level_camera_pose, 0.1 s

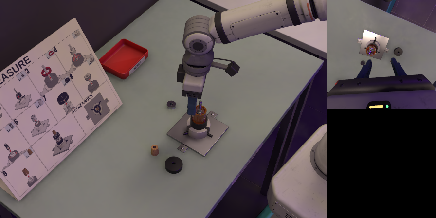R 79 933 819, -1 100 -1, -22 -1 -98, 55. Base. Camera 1108, 0 76 65, 100 0 0
R520733455499600499478499402055 B500500500

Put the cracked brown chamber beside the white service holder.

R524736462500600500478500402055
